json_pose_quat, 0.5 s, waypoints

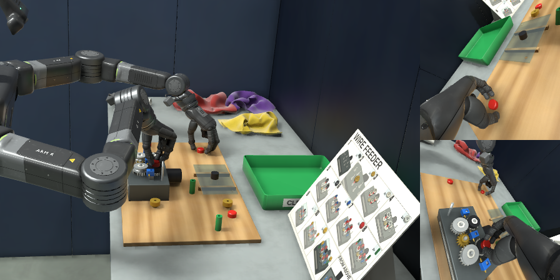R 498 -1 106, 1 1 -100, 80 60 1, 13, tips 15 32 124, 24 60 125, 6 60 125, -10 41 57, -22 41 51. L 675 261 27, 0 0 -100, -84 54 0, 36, tips 15 -21 125, 24 -71 125, 6 -72 125, -10 -40 66, -21 -39 59. Base. Camera 340 -1445 762, 19 91 -38, 98 -18 8
{"right": {"position": [0.498, -0.001, 0.106], "rotation": [0.001, 0.446, 0.895, 0.004], "gripper": 0.013, "thumb": [0.015, 0.032, 0.124], "index": [0.024, 0.060, 0.125], "middle": [0.006, 0.060, 0.125], "ring": [-0.010, 0.041, 0.057], "little": [-0.022, 0.041, 0.051]}, "left": {"position": [0.675, 0.261, 0.027], "rotation": [0.000, 0.477, -0.879, 0.001], "gripper": 0.036, "thumb": [0.015, -0.021, 0.125], "index": [0.024, -0.071, 0.125], "middle": [0.006, -0.072, 0.125], "ring": [-0.010, -0.040, 0.066], "little": [-0.021, -0.039, 0.059]}, "base": [0.000, 0.000, 0.000]}

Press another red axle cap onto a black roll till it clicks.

{"right": {"position": [0.498, -0.002, 0.107], "rotation": [0.001, 0.446, 0.895, 0.002], "gripper": 0.000, "thumb": [0.016, 0.040, 0.122], "index": [0.023, 0.058, 0.124], "middle": [0.006, 0.056, 0.123], "ring": [-0.010, 0.042, 0.059], "little": [-0.021, 0.041, 0.054]}, "left": {"position": [0.675, 0.262, 0.026], "rotation": [0.000, 0.477, -0.879, 0.002], "gripper": 0.035, "thumb": [0.014, -0.022, 0.124], "index": [0.024, -0.072, 0.126]}}
